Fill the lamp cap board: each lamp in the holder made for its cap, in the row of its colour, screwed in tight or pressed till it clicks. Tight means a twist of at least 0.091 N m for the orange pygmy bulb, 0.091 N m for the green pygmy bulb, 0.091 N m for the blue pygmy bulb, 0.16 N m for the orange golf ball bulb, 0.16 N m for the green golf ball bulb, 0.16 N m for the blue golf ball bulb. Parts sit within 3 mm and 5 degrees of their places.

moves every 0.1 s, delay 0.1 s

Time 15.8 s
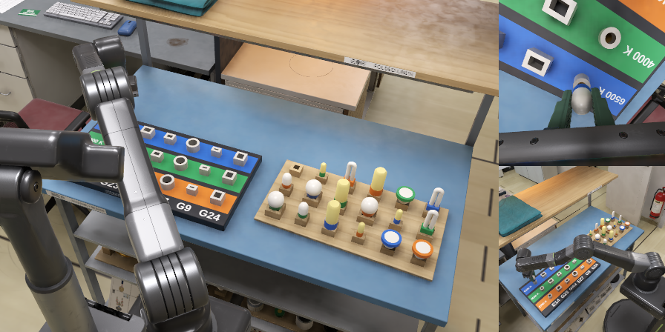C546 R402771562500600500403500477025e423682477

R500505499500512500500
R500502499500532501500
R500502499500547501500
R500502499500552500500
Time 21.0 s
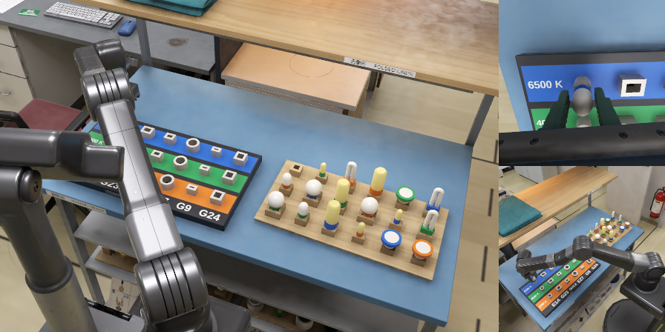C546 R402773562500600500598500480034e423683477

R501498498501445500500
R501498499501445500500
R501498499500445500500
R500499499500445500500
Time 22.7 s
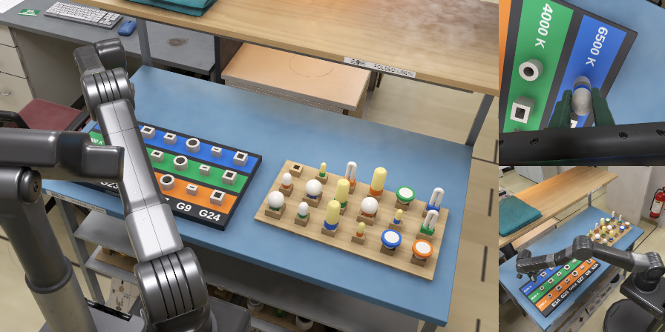C546 R402772562499600500492500600025e423683477

R501499499500523500500
R501499499500544500500
R501499499500553500500
R501499499500555500500
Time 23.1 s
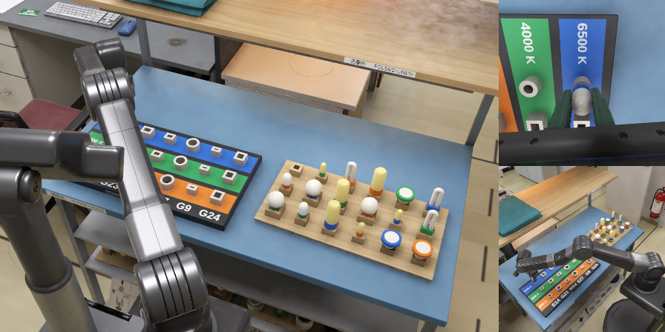C546 R402772562499600500536500593025e424683477

R501499499500555500500
R501499499500555500500
R500499499500555500500
R500499498500555500500
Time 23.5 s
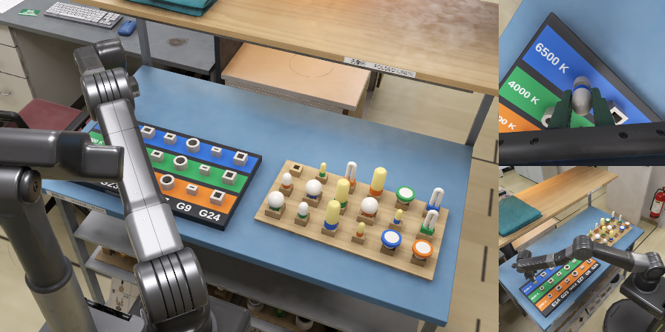C546 R402772562500600500593500536025e423683477

R500499498500555500500
R500499498499555500500
R500499498500555501500
R500499499500555501500
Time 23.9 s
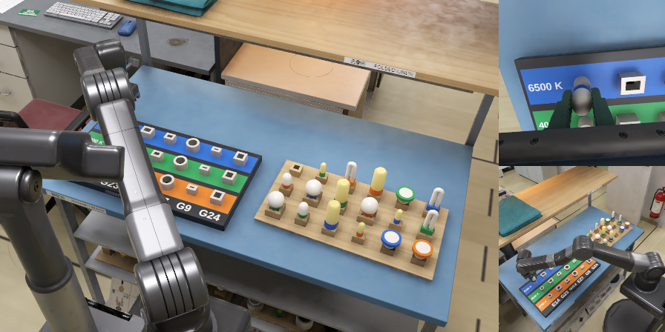C546 R403773562500600500589500455025e423683477

R500499499499555501500
R500499499500556501500
R499499499500556500500
R499499499500555500500
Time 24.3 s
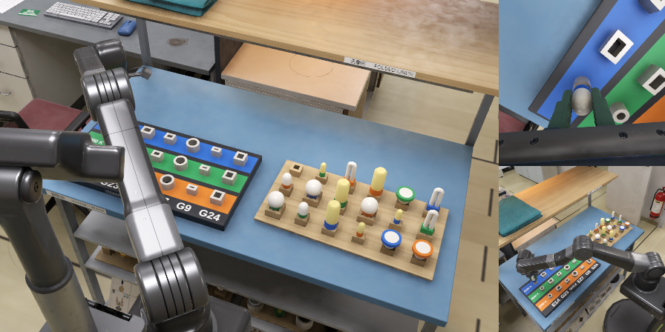C546 R403773562500600500526500403025e423683477

R499499499500555501500
R499499499500555501500
R499499499500555501500
R499499500500551501510
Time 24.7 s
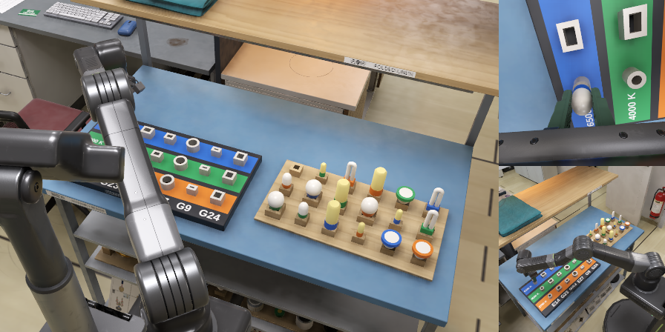C546 R403773562500600500446500416025e423683477

R499499500500531500509
hold
R499499500501500501500
hold
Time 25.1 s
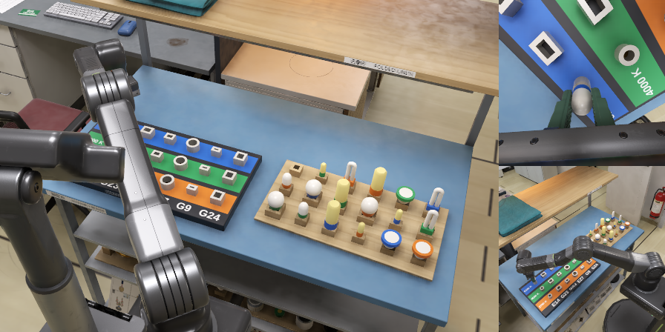C546 R403773562500600500419500442033e423684477

hold
hold
hold
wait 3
R502499498
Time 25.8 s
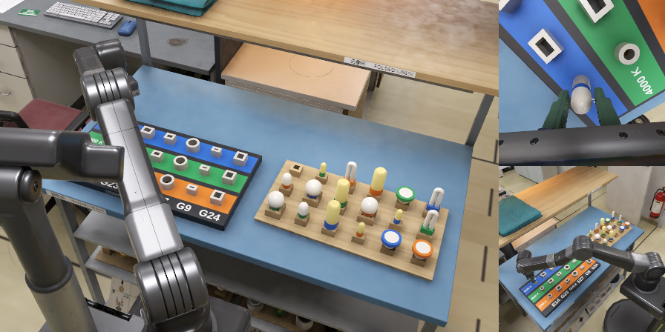C546 R402773562500600500419500441034e423683477

hold
hold
hold
R501499499500477500500
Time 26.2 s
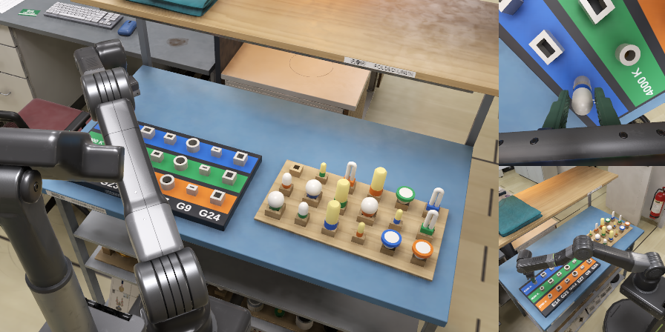C546 R403773562500600500419500441034e424683477

R501499499500454500500
R501499498500446500500
R501498498500446500500
R500498499500446500500
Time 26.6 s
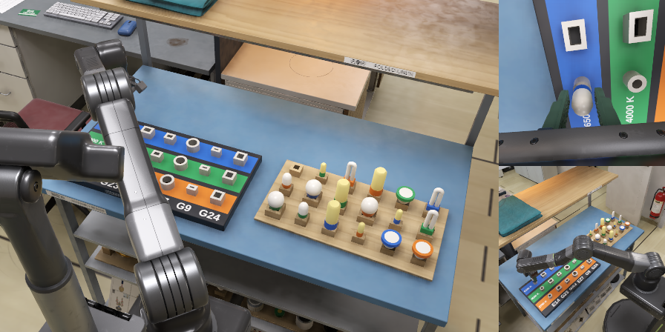C546 R403773562500600500471500404034e424683477

R500499499500446500500
R501499499500445500500
R501499499501445500500
R501499498501446500500
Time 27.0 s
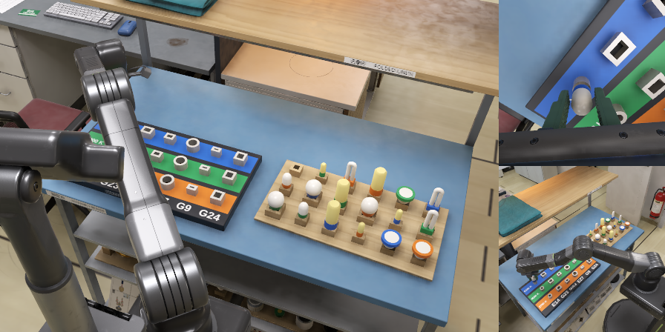C546 R403773562500600500551500414034e424683477

R500499498500446500500
R500498499500446500500
R501499499500446500500
R501499499500446500500
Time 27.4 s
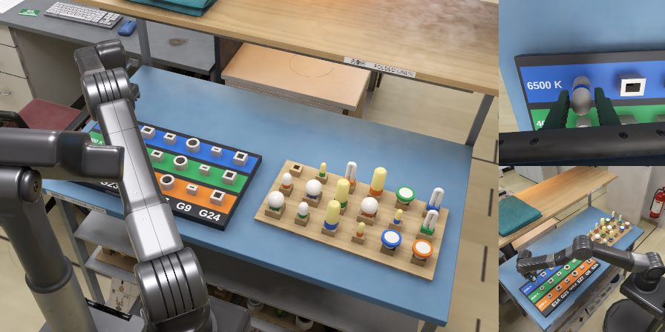C546 R403773562500600500598500479034e424683477

R501499498500445500500
R500499498500445500500
R500498499501446500500
R500499499501446500500
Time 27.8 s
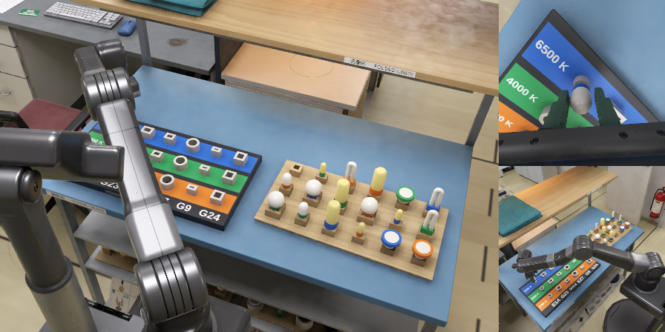C546 R403773562500600500582500558034e424683477

R501499499500446500500
R501499499500446500500
R501499499501446500500
R501498498501445500500
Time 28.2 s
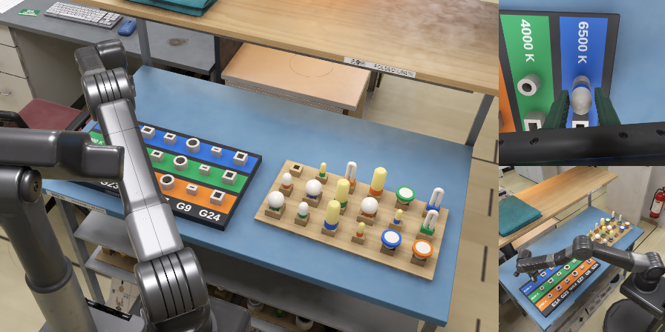C546 R403773562499600500514500599034e424683477

R500498498500449500500
R500499499500469500500
R500500499500489500500
hold
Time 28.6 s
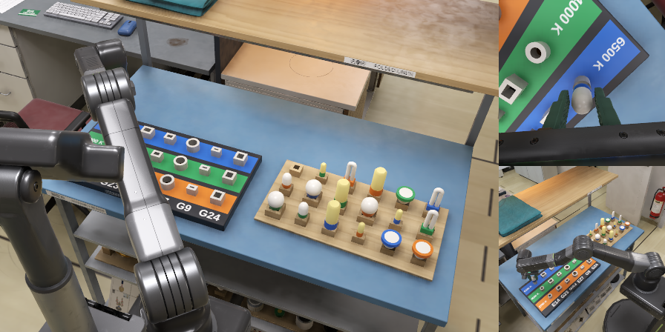C546 R403773562499600500456500590034e424683477

R501498499501500500483
R501498499
hold
hold
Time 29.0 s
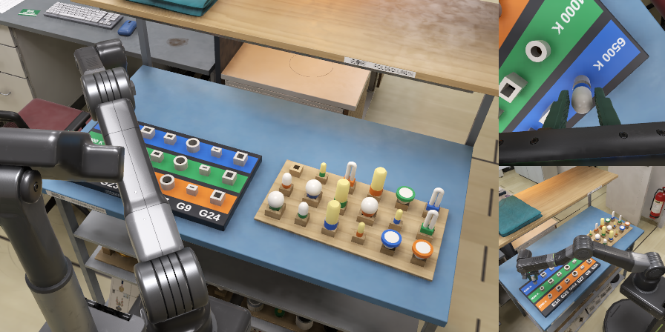C546 R403773562500600500455499590030e424683477

hold
hold
R501499498500504500500
R501499498500523500500
R501499498499544500500
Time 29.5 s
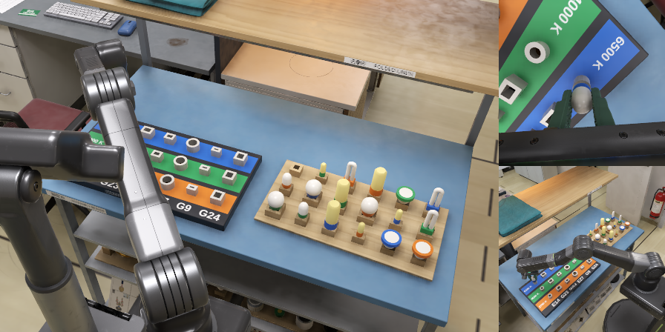C546 R403773562500600501469499595025e424682477

R500500498499553500500
R500500498500554500500
R500499499500554500490
R501499499499555500500
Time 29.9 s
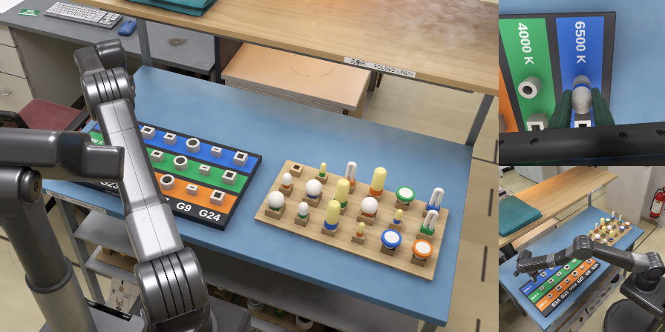C546 R403773562500600501539499592025e423683477

R501499499500555501500
R501499499500554501500
R501499499500554500500
R501499499500555501500
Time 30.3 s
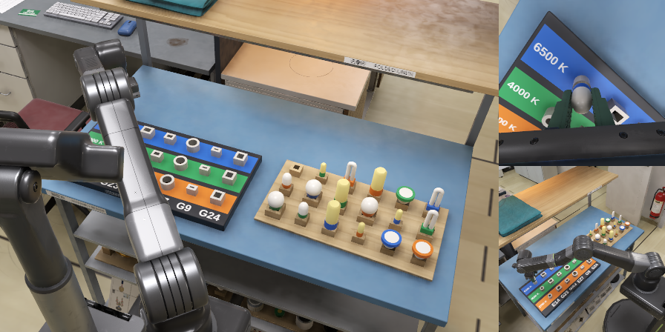C546 R403773562500600500594500534025e423683477

R501499500500555501500
R501499500500555500500
R501499500500555501500
R502499499500554501500
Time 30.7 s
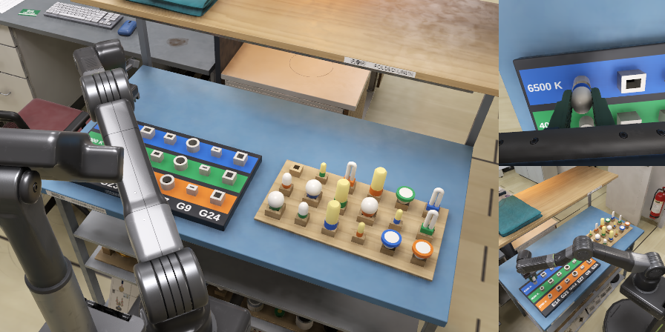C546 R402773562500600500588500453025e423683477

R502499499500554500500
R502500499500555500500
R502499499500555500500
R502499499500555500500
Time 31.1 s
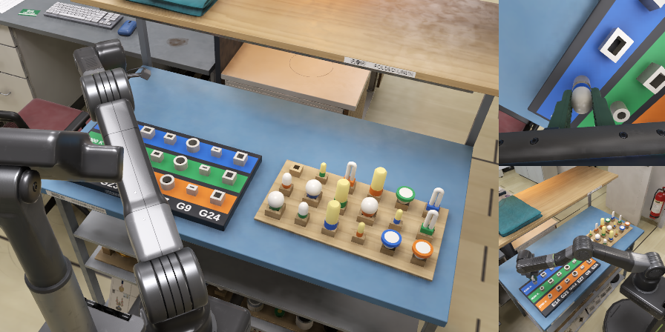C546 R402773562500600500526500403025e423683477

R502499499500555500500
R502499499500554500500
R502499498500554500500
R502499498500551500510
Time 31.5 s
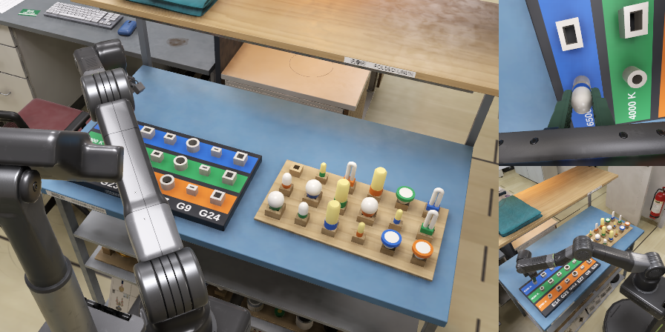C546 R402773562500600500447500416025e423683477

R502499498500531500500
R502499498500509500500
hold
hold
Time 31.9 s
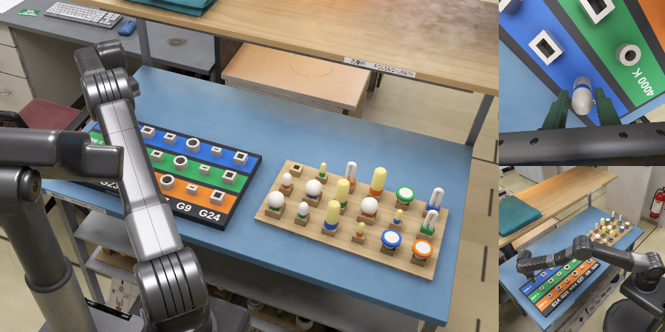C546 R403773562500600500419500441035e424683477

hold
hold
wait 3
R501499499500477500500
R501499499500454500500
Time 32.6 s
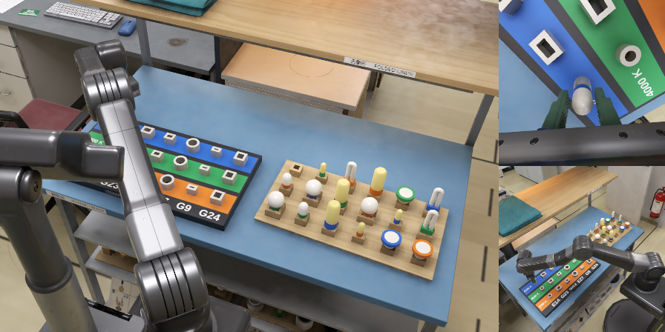C546 R403773562500600500429500430035e424683477

R501499499501446500500
R500499498501445500500
R500498498500445500500
R501499499500445500500
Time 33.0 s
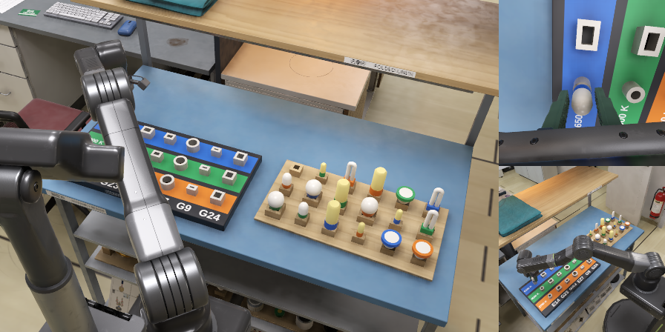C546 R403773562500600500503500400035e423683477

R501499499500445500500
R501499498500445500500
R500499498500445500500
R500499499500445500500
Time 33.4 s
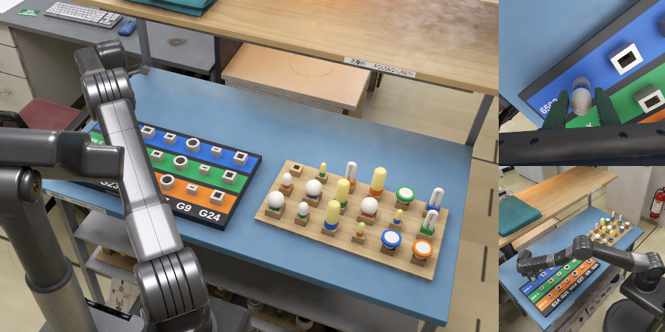C546 R403773562500600500569500428035e424683477

R500499499500446500500
R501499499500446500500
R501498499501445500500
R501498499501445500500
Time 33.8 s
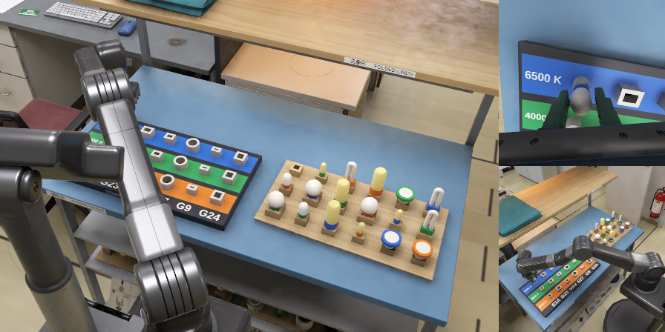C546 R403773562500600500600500502035e423683477

R500499498500445500500
R500500498500445500500
R501499499500445500500
R501498499500445500500
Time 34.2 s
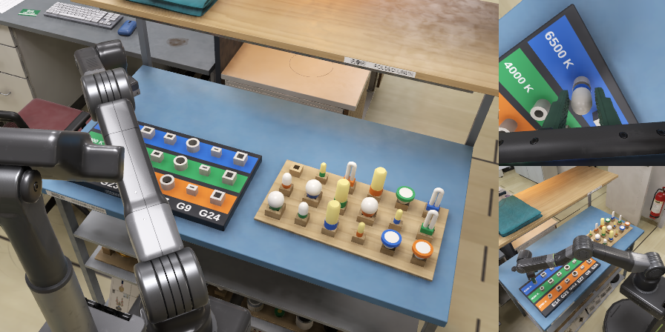C546 R403773562499600500566500575035e424683477

R501499499501446500500
R500499499501446500500
R500498498500445500500
R501499498500449500500
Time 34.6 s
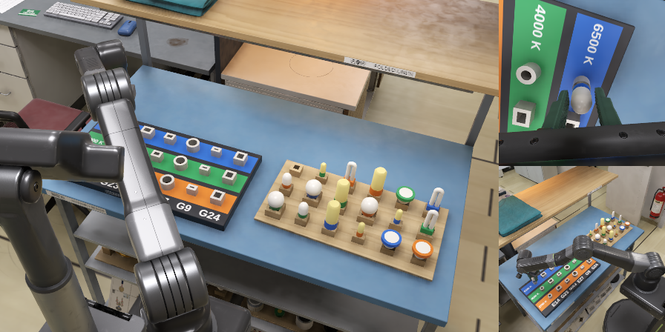C546 R403773562500600500489500599035e424683477

R501499499501468500500
hold
R500499499500498500500
R500499499500500500482
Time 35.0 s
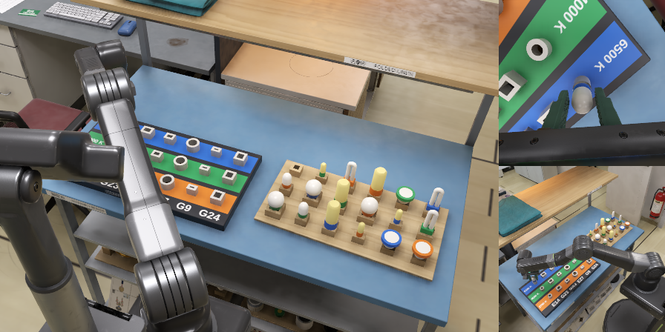C546 R403773562500600500452500588035e424683477

hold
R501498498
hold
hold
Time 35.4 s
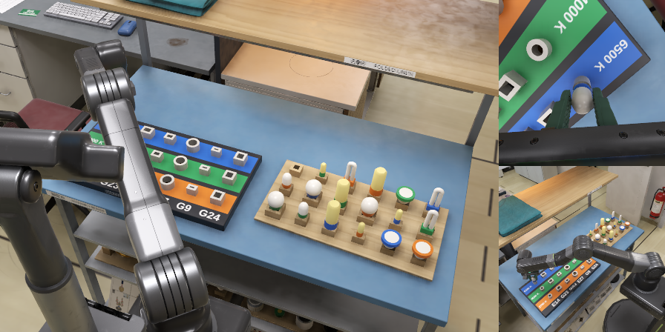C546 R403773562500600500452500588025e424683477

hold
R501499498500504500500
R501499498500523500500
R501499498500544500500
R501499498500554500500
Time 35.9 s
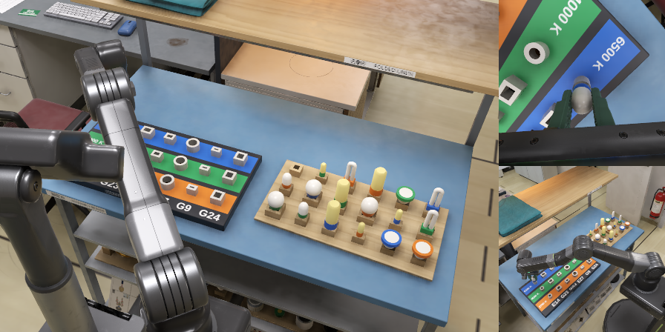C546 R403773562500600500474500597025e424683477

R501499499500555500500
R501499499500555500500
R501499499500555500500
R501499499500555500500
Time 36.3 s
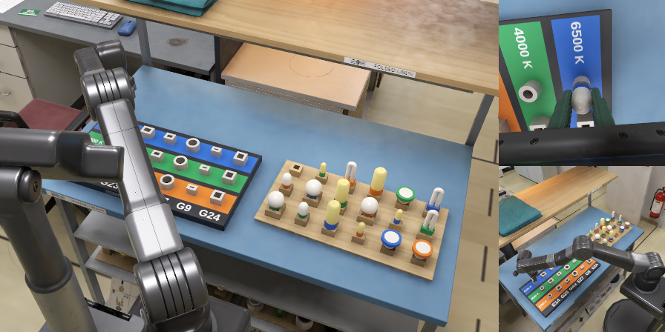C546 R403773562500600500545500589025e423683477

R501499499500555500500
R501499499500555501500
R501499499500555501500
R501499499500555500500
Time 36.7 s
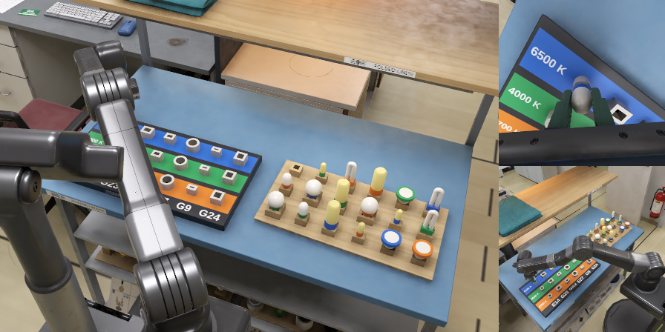C546 R403773562500600500596500527025e423683477

R501499499500555500500
R501499499500555501500
R502499499500555501500
R502499499500556500500
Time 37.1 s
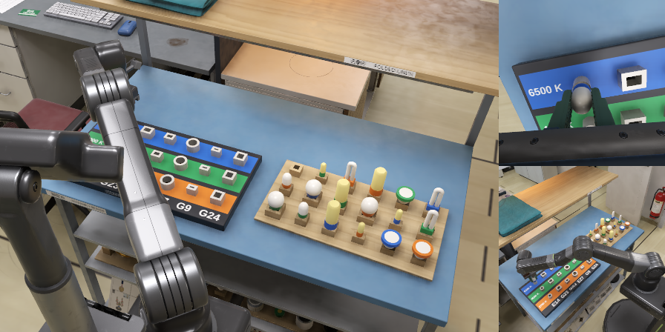C546 R402774562500600500578500438025e423683477

R502499499500556500500
R502499499500555500500
R502499499500555500500
R502499499500555500500
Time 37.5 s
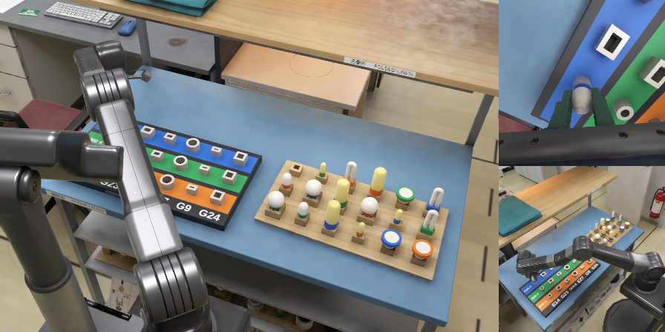C546 R402774562500600500506500400025e423684477

R502499499500554500500
R502499499500548500500
R502499498500540500500
R502499498500530500500
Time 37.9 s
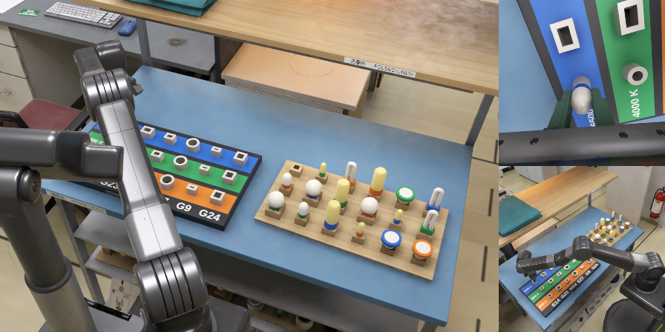C546 R402774562500600500442500419025e423684477

R501499499500522500500
R501499500501513500500
hold
R501499500
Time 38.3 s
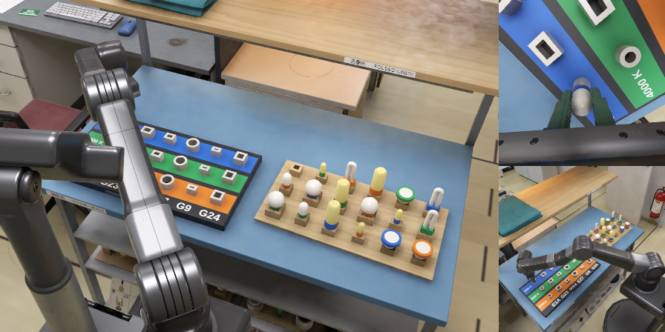C546 R403774562500600500419500442025e424683477

hold
R501499500500501500510
R501499500500501500509
hold
hold
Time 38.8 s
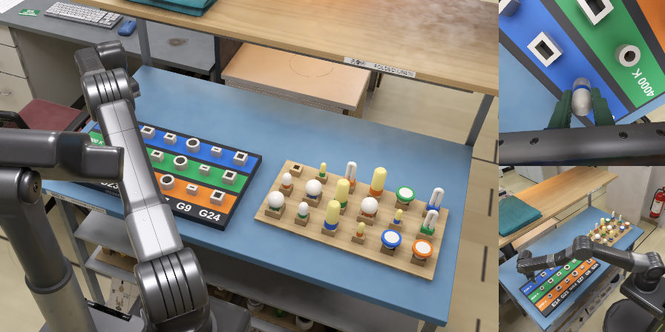C546 R403774562500600500418500442033e424683477

R500499499500496500500
R500498498500478500500
R500498498501459500500
R500499499501450500500
